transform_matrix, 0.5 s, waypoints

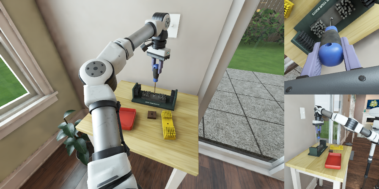R 791 -240 217, 1 -1 -100, 86 51 1, 32. Base. Head -14 38. Camera 253 -21 503, 76 -19 -62, -25 -97 0
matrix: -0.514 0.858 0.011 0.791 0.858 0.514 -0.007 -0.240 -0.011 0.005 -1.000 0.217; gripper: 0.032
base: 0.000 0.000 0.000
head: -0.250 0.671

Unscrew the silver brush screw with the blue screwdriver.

matrix: -0.987 -0.159 0.007 0.793 -0.159 0.987 -0.004 -0.237 -0.006 -0.005 -1.000 0.215; gripper: 0.022
head: -0.248 0.671
